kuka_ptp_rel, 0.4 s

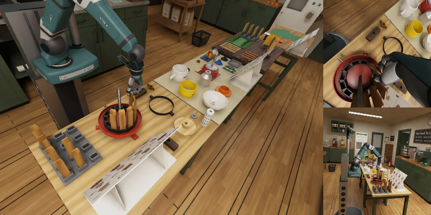R joints -22 25 105 50 -68, 485 141 989, -1 -60 -80, 1 80 -60, 1, tips 18 46 120, 23 62 91, 5 63 94. Torso joints 649. Base. Camera 989 -294 1585, -38 59 -71, 75 65 13

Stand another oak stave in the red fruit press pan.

PTP_REL {A1 2.60, A2 -7.23, A3 -4.53, A4 11.46, A5 10.40}
GRIP(0.3)
SET_thumb({thumb_x -0.5, thumb_y 1.9, thumb_z -0.4})
